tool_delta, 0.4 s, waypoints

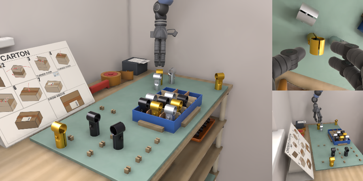R 116 341 1218, -2 97 -24, -9 -24 -97, 42, tips 0 -33 176, 15 31 178, -15 32 178. Base. Camera 470, 0 38 93, 100 1 0

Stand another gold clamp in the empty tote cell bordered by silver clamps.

R500500505500500501499i500500500m500500500 B500500500
